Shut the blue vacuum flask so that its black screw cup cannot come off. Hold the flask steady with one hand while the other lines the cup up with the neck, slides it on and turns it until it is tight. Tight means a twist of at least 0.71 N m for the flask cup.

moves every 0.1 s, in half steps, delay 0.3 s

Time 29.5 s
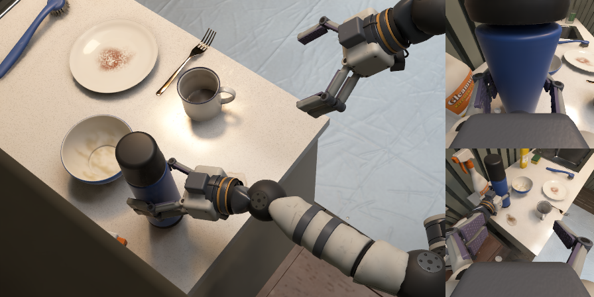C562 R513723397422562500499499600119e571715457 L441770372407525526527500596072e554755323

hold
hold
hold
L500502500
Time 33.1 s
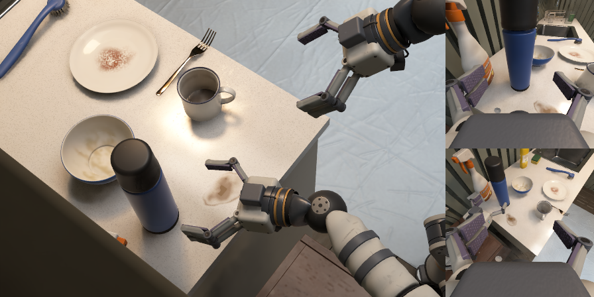C562 R513723397422562500499499600119e571715457 L465766364406525524525501597119e563747299

hold
hold
hold
hold
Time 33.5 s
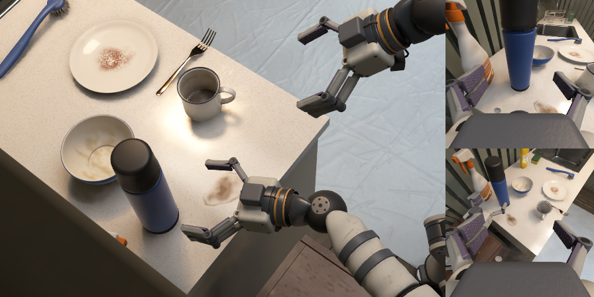C562 R513723397422562500499499600119e571715457 L465766364406525524525501597119e563747299

hold
hold
hold
hold
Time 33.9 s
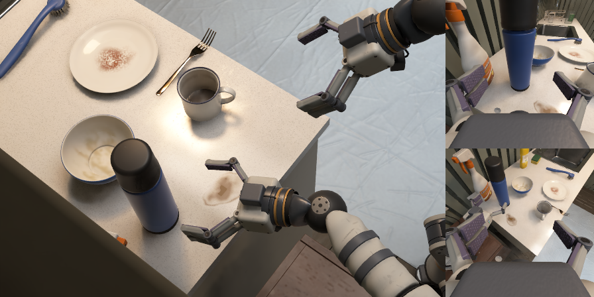C562 R513723397422562500499499600119e571715457 L465766364406525524525501597119e563747299

done
